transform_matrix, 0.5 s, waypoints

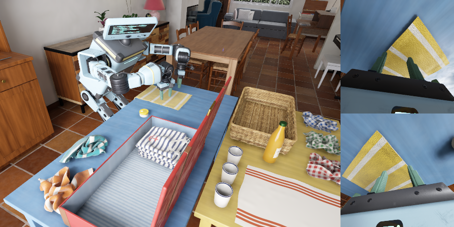R 525 -103 70, -3 10 -99, -48 -87 -8, 55. L 528 109 71, -3 -11 -99, 49 -87 8, 55. Base. Camera 1074 -1236 740, -35 77 -54, 90 43 4
right matrix: 0.876 -0.482 -0.034 0.525 -0.476 -0.873 0.104 -0.103 -0.080 -0.075 -0.994 0.070; gripper: 0.055
left matrix: 0.873 0.487 -0.029 0.528 0.481 -0.870 -0.112 0.109 -0.080 0.084 -0.993 0.071; gripper: 0.055
base: 0.000 0.000 0.000

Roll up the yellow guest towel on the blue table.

right matrix: 0.988 -0.156 -0.013 0.587 -0.154 -0.985 0.079 -0.099 -0.025 -0.076 -0.997 0.056
left matrix: 0.987 0.161 -0.006 0.590 0.160 -0.984 -0.082 0.102 -0.019 0.080 -0.997 0.057
